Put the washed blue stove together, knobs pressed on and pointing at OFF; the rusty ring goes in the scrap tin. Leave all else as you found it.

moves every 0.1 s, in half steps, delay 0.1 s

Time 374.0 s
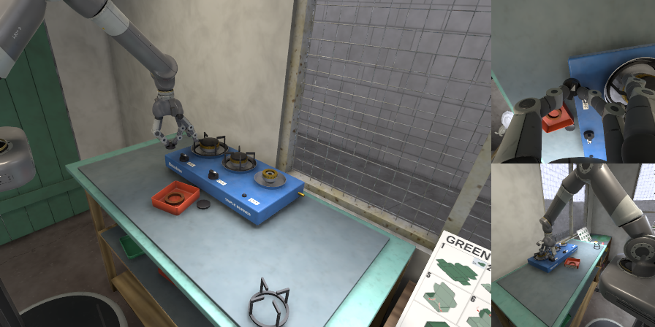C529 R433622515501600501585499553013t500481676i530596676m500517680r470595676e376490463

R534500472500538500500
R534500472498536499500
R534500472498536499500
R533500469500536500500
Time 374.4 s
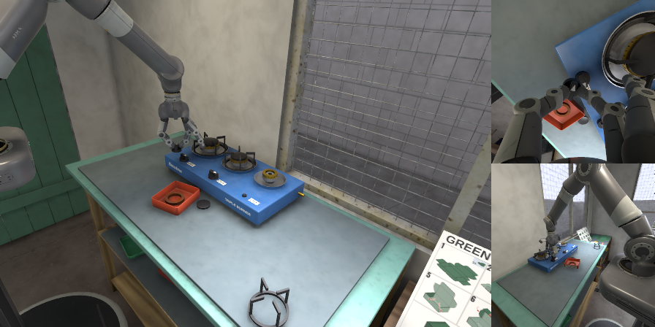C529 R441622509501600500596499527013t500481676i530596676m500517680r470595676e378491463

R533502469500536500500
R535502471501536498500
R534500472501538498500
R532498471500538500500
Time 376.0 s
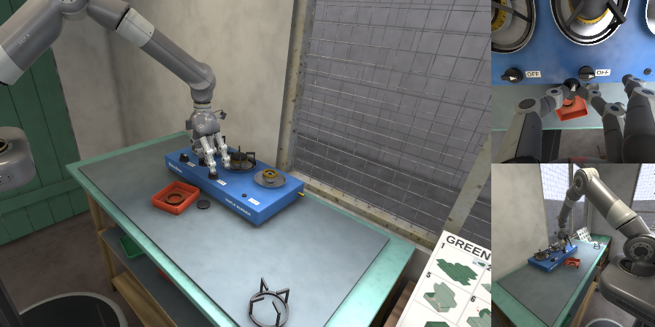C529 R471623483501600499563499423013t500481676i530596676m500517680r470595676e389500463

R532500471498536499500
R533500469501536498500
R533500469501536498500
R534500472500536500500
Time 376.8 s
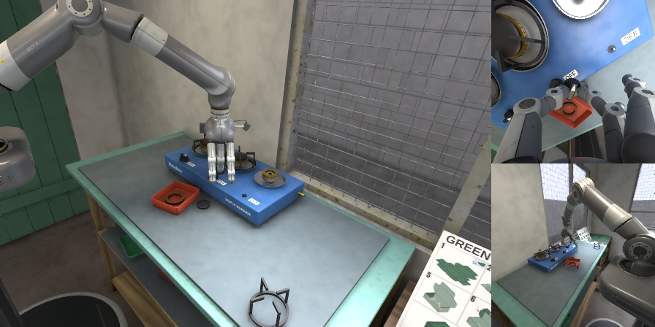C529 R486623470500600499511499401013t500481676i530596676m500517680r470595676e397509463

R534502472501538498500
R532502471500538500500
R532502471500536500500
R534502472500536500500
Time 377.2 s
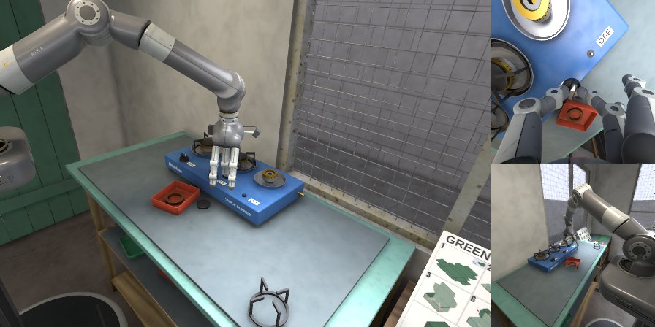C529 R493623463500600499482499402013t500481676i530596676m500517680r470595676e402514463

R534502472500536500500
R532506471500536500500
R531508473501534498500
R526510477499528497500
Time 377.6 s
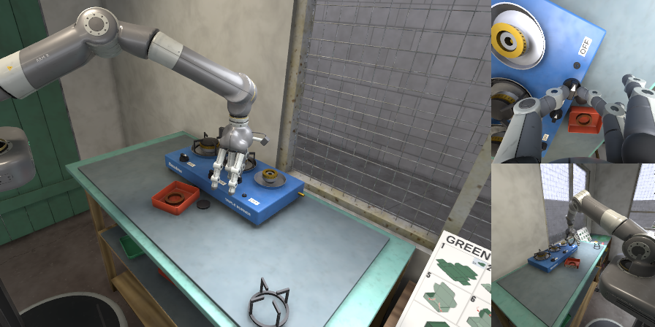C529 R500624457499600499455499411013t500481676i530596676m500517680r470595676e407521461

R517512485498518499500
R509508494500510500500
hold
hold
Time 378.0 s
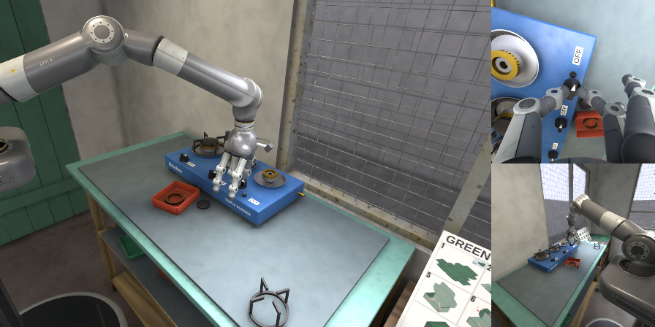C529 R504626454499600499444499417013t500481676i530596676m500517680r470595676e411526459

hold
hold
R507510493497492501500
R515518489496486502500
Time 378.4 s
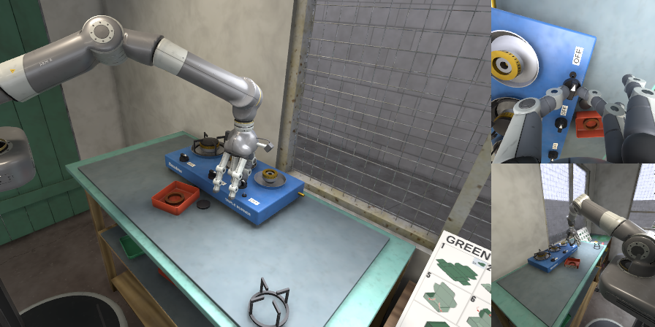C529 R504626454500600499445499416013t500481676i530596676m500517680r470595676e410525459

R515524489496488502500
R510524492497492501500
R502520497
R500518500
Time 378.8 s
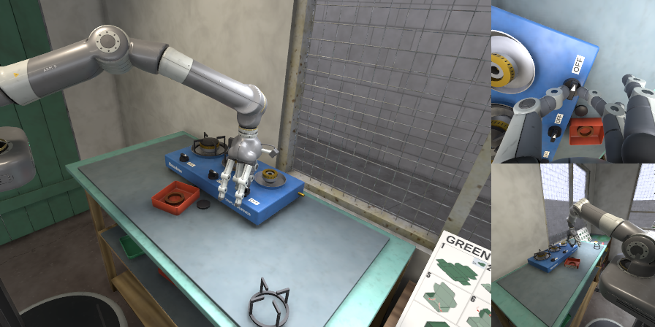C529 R507631452499600496452496412013t500481676i530596676m500517680r470595676e414531458

R500516500
R500516500
R500516500
R500524500
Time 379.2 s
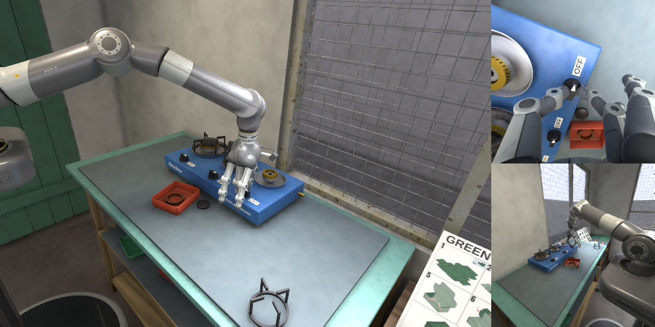C529 R507634452499600496452496412013t500481676i530596676m500517680r470595676e414532458

R500530500
R500534500
hold
hold
R498522499
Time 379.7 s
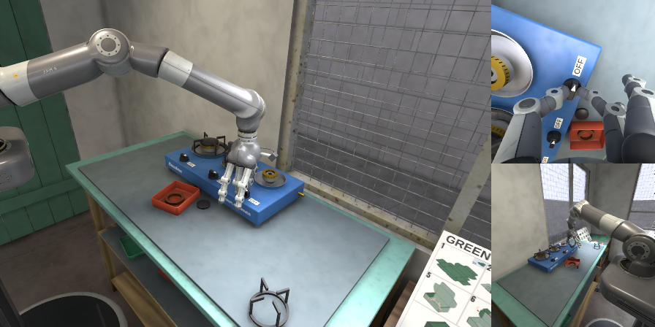C529 R507634452500600496452496412013t500482676i530596676m500518679r470595676e415533458

R498512499
R498502499
R498494499
R498492499
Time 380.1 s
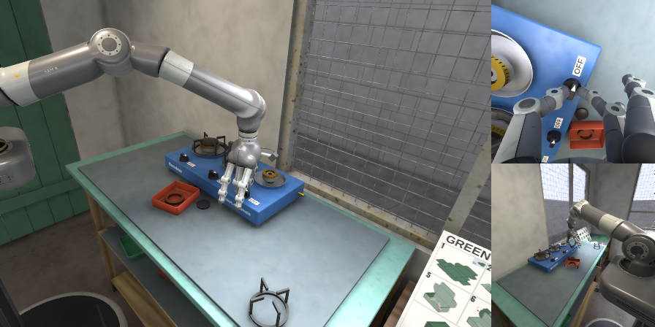C529 R507634452499600496452496412013t500481676i530596676m500518679r470595676e414533458

hold
hold
R500496500t500521490i500502498m500466481r500502499
R500500500t500507496i500513492m500483491r500514492
Rt500492499i500519489m500505497r500517491
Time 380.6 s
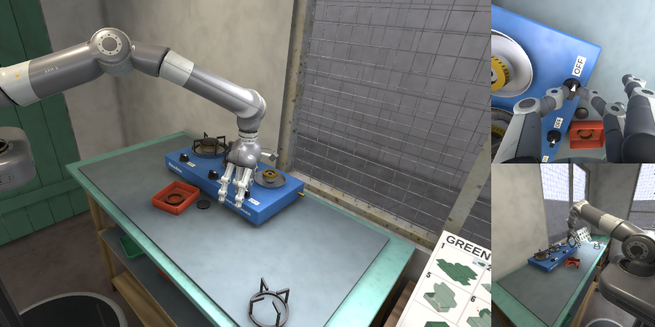C529 R507634452499600496452496412013t500481676i530596676m500518679r470595676e414533458

Rt500486500i500522486m500513499r500522487
Rt500485501i500518487m500515500r500518487
R498498499t500489501m500511501r500513490
R498486499t500496500m500504500
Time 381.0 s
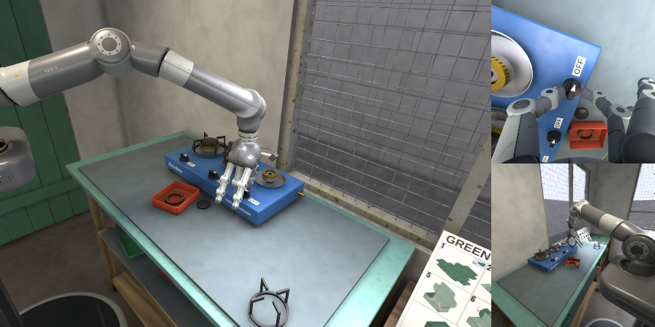C529 R507634452499600496452496412033t500471675i530619662m500527678r470618663e414533458

R497474501500498500500
R479472505498492496500
R458480508495486489500
R438490513494478484500
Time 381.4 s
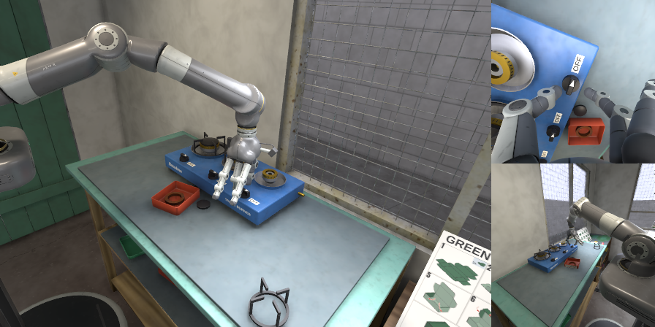C529 R505630452500600496454496411041t500467676i530624657m500531678r470625657e412528459

R428500513494474484500
R426508512495474482500
R424512511494474481500
R422520511494474481500
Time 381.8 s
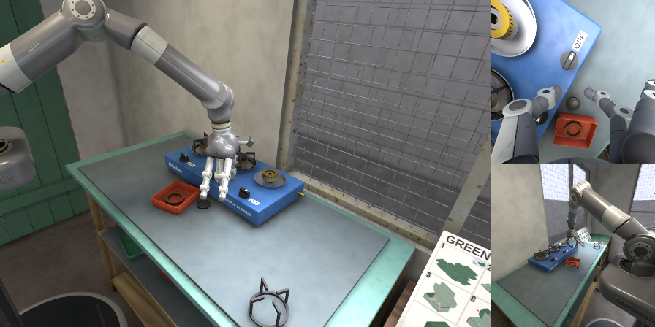C529 R491629455515599494471498404041t500467675i530624657m500531678r470625657e396510466

R423530513496474481500
R433548509498476482500
R447560507499482487500
R469556503500490493500
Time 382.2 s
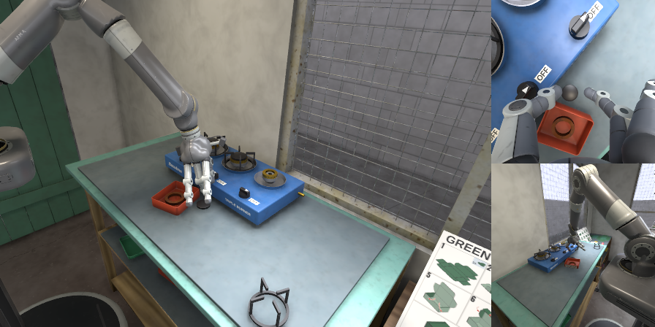C529 R475636458531595496490498400041t500467675i530625657m500531678r470625657e386499465

R489538502501496496500
R497520501
hold
hold
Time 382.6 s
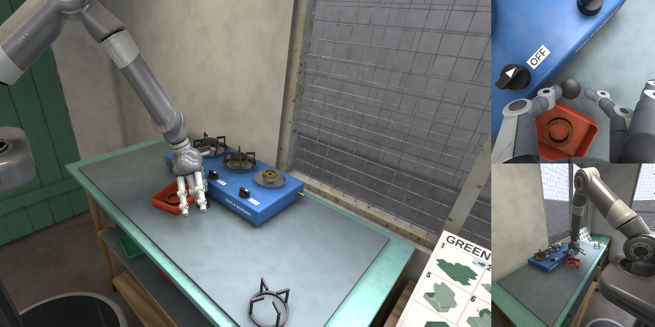C529 R470645458535594497495499400041t500467675i530625657m500531678r470625657e389500462

hold
hold
R501506496499496502500t500497500m500503500
R500514493499490502500
R501518496500490500500
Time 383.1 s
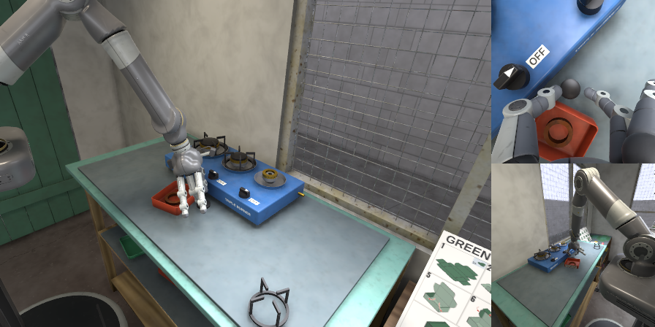C529 R470646458534594497496498400041t500467676i530625657m500531678r470625657e390500462

R501516496500494500500
R498516499500496500500
R500516500
R501516498
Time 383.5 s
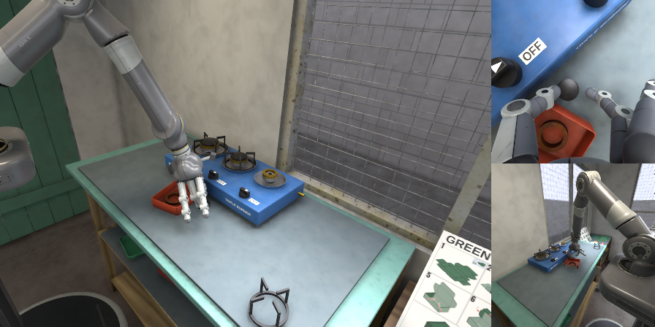C529 R470650457534594499502498400046t500464676i530625657m500534678r470625657e394501458

R500514500
hold
hold
hold
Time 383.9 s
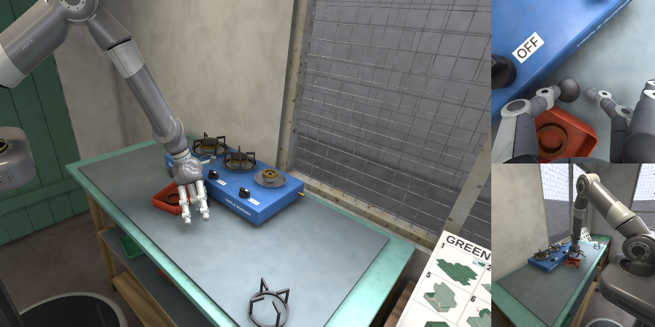C529 R470652457534594499502498400046t500464676i530625657m500534678r470625657e395503457

hold
Rt500504500m500495500
hold
Rt500504500
Rt500504500m500495500
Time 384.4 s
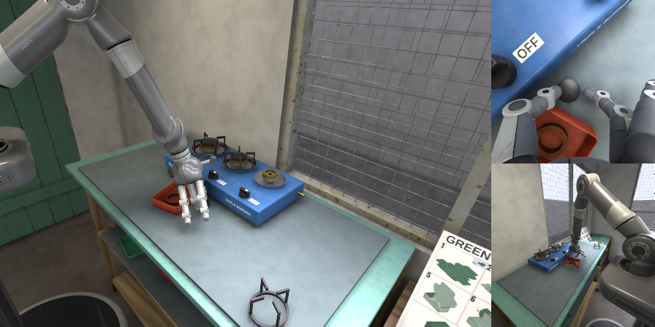C529 R470652457534594499502498400040t500467676i530625657m500530678r470625657e395503457

Rt500504500m500496500
Rt500504500m500496500
Rt500504500m500496500
R500502500t500504500m500496500
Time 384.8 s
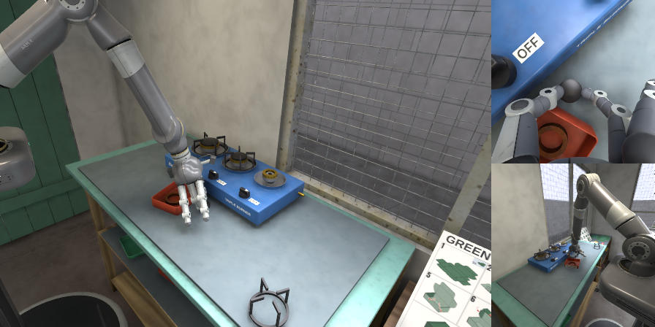C529 R470652457534594499502498400031t500471675i530625657m500525678r470625657e395503457

Rt500504500m500496500
Rt500504500m500496500
Rt500504500m500501500
Rt500505500
hold
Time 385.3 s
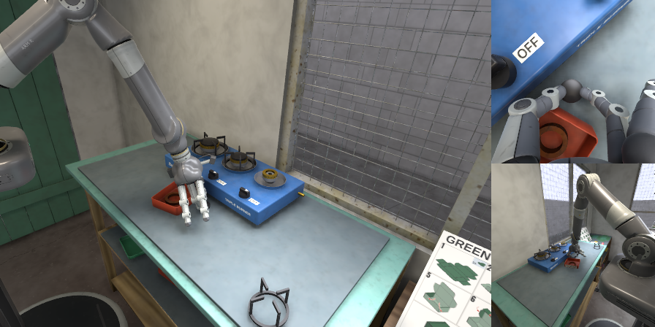C529 R470652457534594499502498400025t500475676i530625657m500523678r470625657e396503457

Rt500505500m500499500
Rt500505500m500499500
Rt500501500
Rt500504498i500499501m500491497r500499501
Rt500508497i500495504m500485495r500495504
Rt500510496i500491508m500481493r500492507
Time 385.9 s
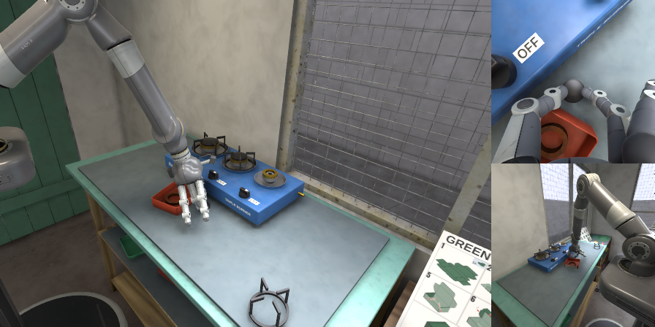C529 R470652457534594499502498400025t500478676i530624657m500526679r470625657e396503457

Rr500493506
Ri500492506r500492506
Ri500492506r500492506
Ri500492506r500492505
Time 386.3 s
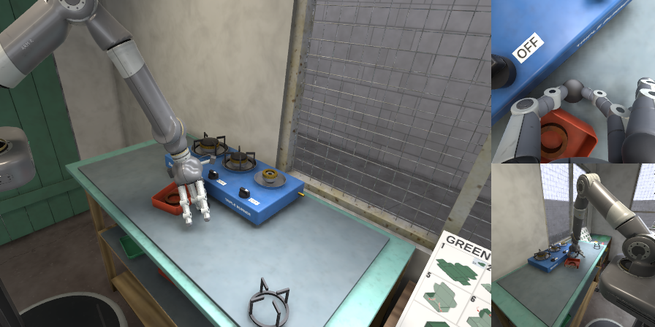C529 R470652457534594499502498400025t500478676i530615665m500526679r470616664e396503457

Ri500492505r500492505
Ri500496502r500493505
R500492500r500492505
R500476500i500496502r500495503
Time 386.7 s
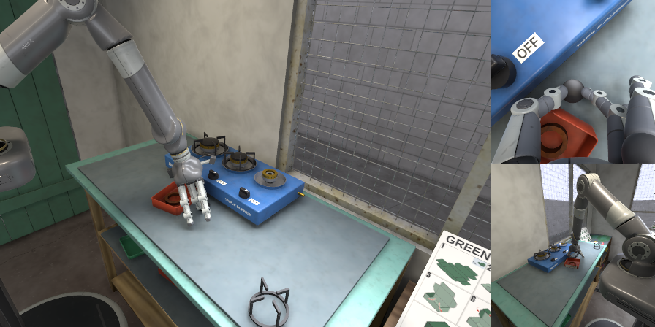C529 R470652457534594499502498400025t500478676i530606671m500526679r470607671e396503457

R506450502t500507497i500494503m500487495r500500499
R515424506t500505498i500494503m500491497r500501499
R536412511t500506498i500495502m500489497r500499500e462472510
R560418519t500507497i500495502m500488496r500495502e478488511
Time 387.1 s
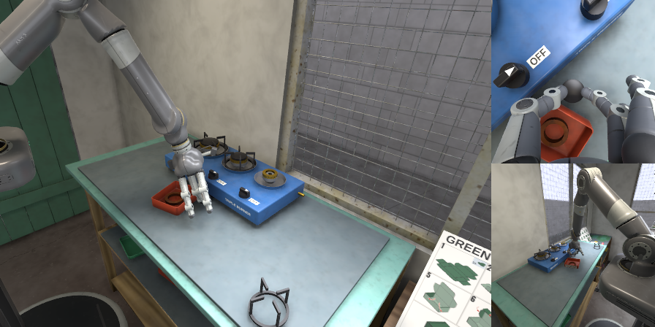C529 R472642458534594499502498400025t500477676i530601674m500525678r470603673e389498459

R581434524t500508497i500495502m500486495e499510519
R590452531t500509497m500485495r500495502e520530521
R598464534t500510496m500483494r500496502e534542518
R602470532t500511496m500482494e543552515
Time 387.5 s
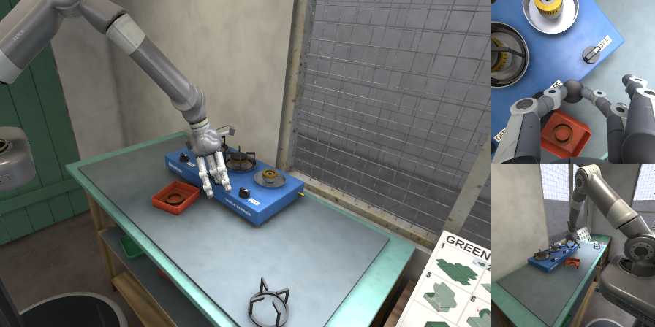C529 R488627463534594499502498400024t500477676i530596676m500525678r470598675e389499462

R602472532e548558511
R601474533e551564506
R597476533e552568502
R590480528
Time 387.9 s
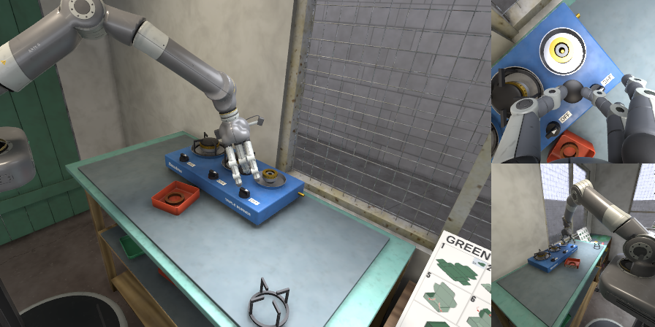C529 R511621470533594498502498400024t500477676i530595676m500525678r470595676e399512465

R579486526
R560496519
R540504513
R519502508
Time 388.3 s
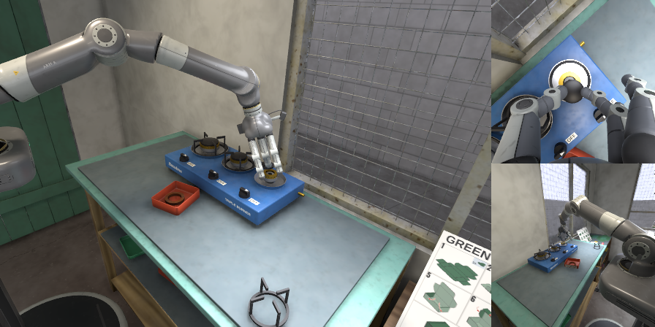C529 R528618475533594498502497400024t500477676i530595676m500525678r470595676e410529463

hold
hold
R500498500501498498500
hold
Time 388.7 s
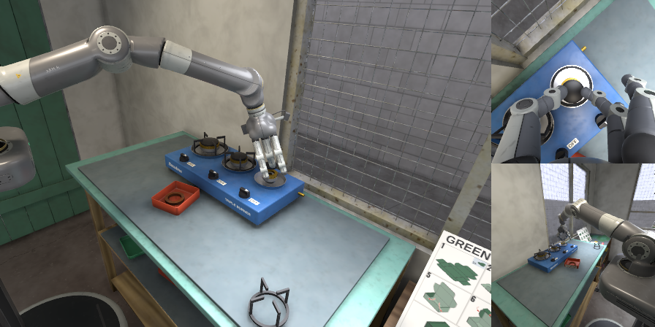C529 R530619476534594499502498400024t500477676i530595676m500525678r470595676e412531462

hold
hold
R499512502
R501526503
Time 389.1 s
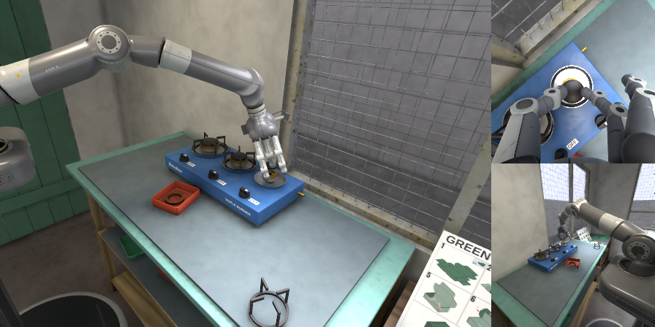C529 R530619476534594499503498400024t500477676i530595676m500525678r470595676e411531462

R501528503
R500518500
R498514499
R498512499
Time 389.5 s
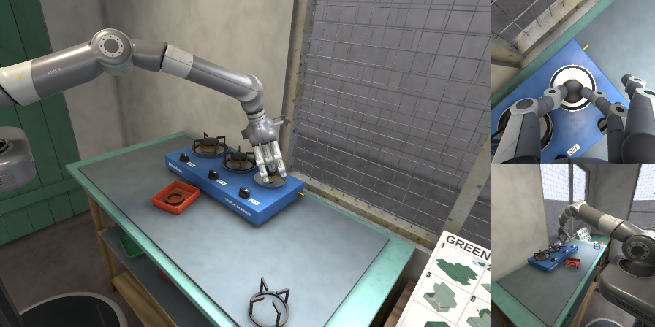C529 R530624477534594499503498400024t500477676i530595676m500525678r470595676e412533463

hold
hold
hold
hold
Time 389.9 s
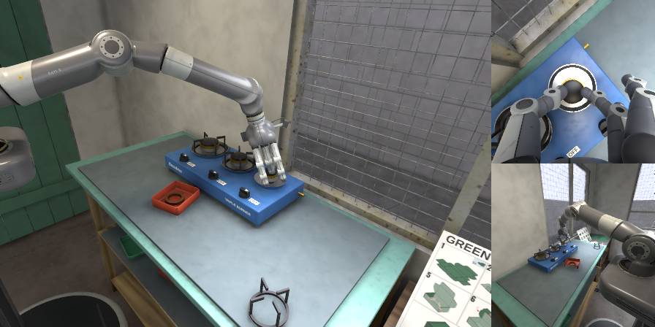C529 R530625477534594499503498400024t500477676i530595676m500525678r470595676e412534463

Rt500510496m500483494
R500500500t500498500i500507497m500496498r500508496
Rt500475502i500520489m500520501r500519490
Rt500464501m500537500r500522486
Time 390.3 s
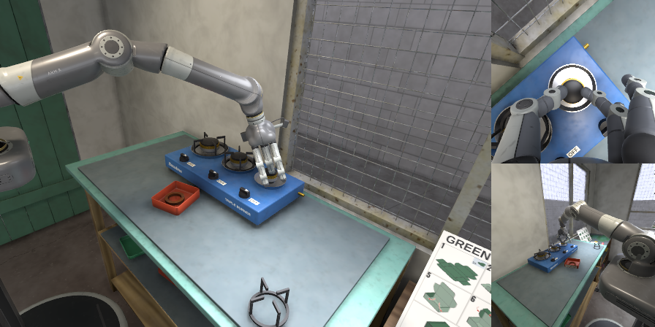C529 R530625477534594499503498400024t500477676i530596675m500524678r470596676e412534463

Rt500462499i500518488m500537500r500520486
R500498500t500474498i500514489r500511490
R500486500r500510492
R501474496r500505496
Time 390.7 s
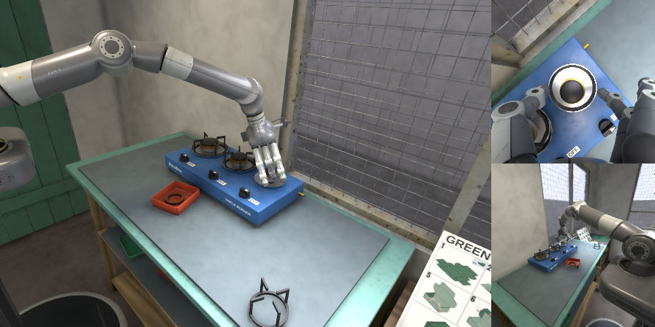C529 R530625477534594499503498400096t500441677i530619662m500560678r470619662e412534463

R498458474r500505496
R496454449501496503500m500501500
R494474421501494503500r500502498
R493504398501492503500
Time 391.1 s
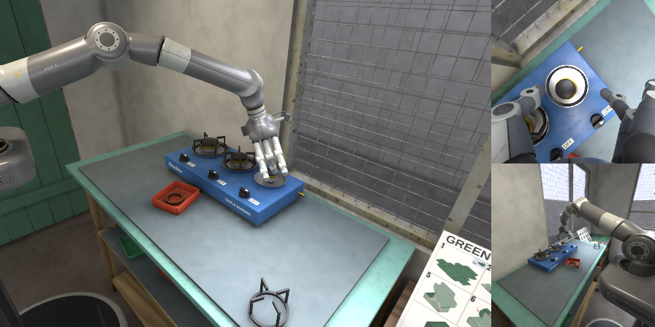C529 R530617471534594500504498400104t500435676i530624657m500562678r470623658e411528460

R492518392499492504500r500502498
R493520391499492504500
R492520392501492503500r500503497
R490522391501492503500
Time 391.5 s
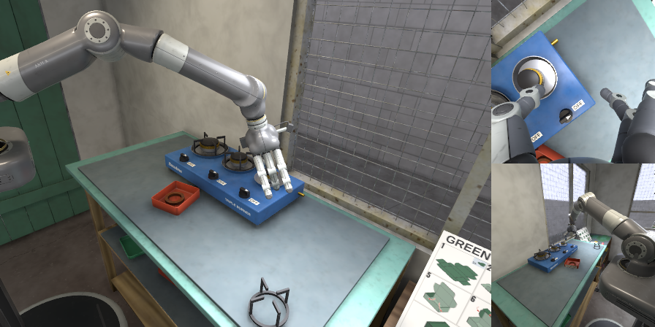C529 R528620448532595502511498401105t500435676i530624657m500563678r470623659e413522449

R493520391501492503500
R493520391501492503500
R492522392498492503500
R492522392498492503500
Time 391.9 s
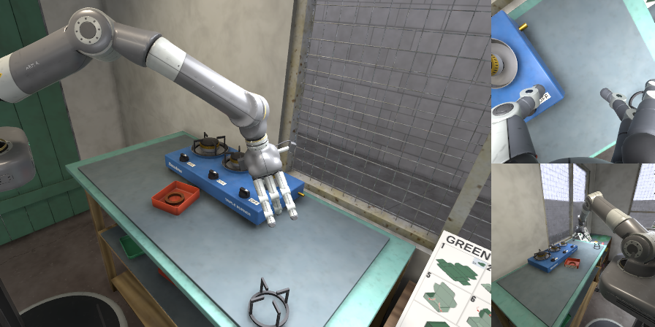C529 R526624424530595504517499401105t500435676i530624657m500563678r470622659e416520435

R492520392501494503500
R491520389501494503500
R493520391501492503500
R492522392501492503500
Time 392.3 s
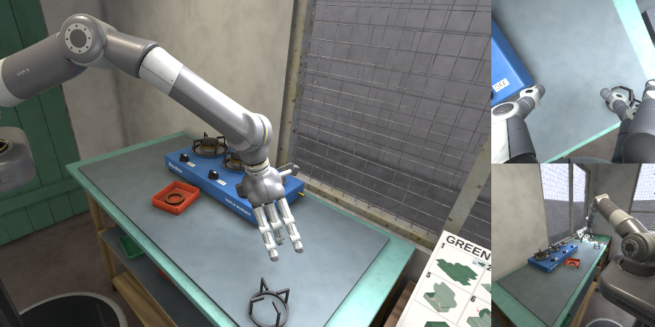C529 R524629399527596505523499403105t500435676i530624657m500563678r470622659e418523420

R492520392499492502500
R492520392499492502500
R492522395499492502500
R494526403499492502500
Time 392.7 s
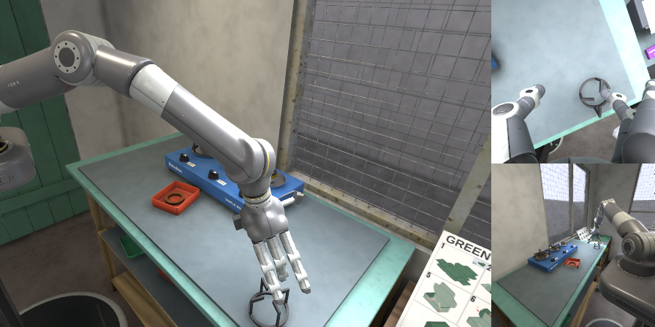C529 R522634375525597507529499404105t500435676i530624657m500563678r470622659e420530405

R494526431
R496524461499498502500
R499514484
hold
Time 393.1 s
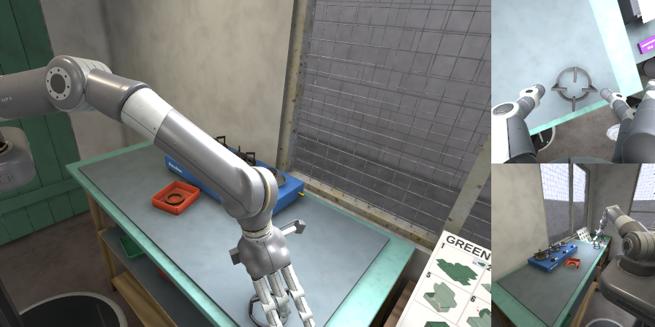C529 R521640359523597507533499406105t500435676i530624657m500563678r470622659e421540395

hold
hold
hold
hold
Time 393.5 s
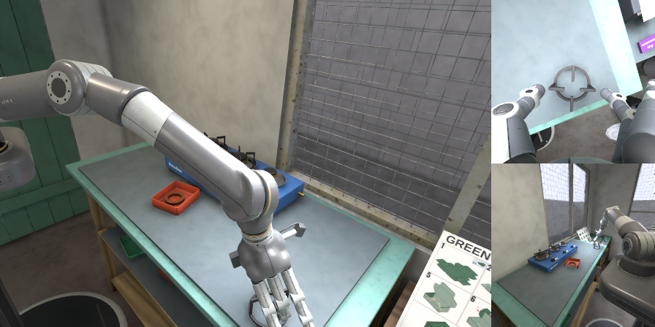C529 R521640359523597507533499406105t500435676i530624657m500563678r470622659e421540394

R502512501
R501524503
R501530503
R500524500
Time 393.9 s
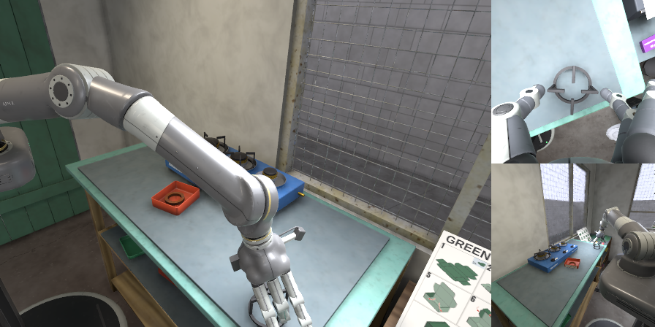C529 R521644359523597507533499406105t500435676i530624657m500563678r470622659e422542394

R498518499
R500510500
R502504501
hold
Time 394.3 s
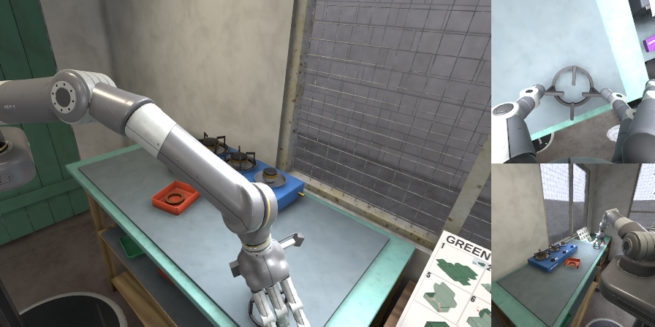C529 R521647359523597507533499406105t500435676i530624657m500563678r470622659e422545394

hold
hold
R498500499501500498500t500505500m500495500r500502498
hold
Rm500495500
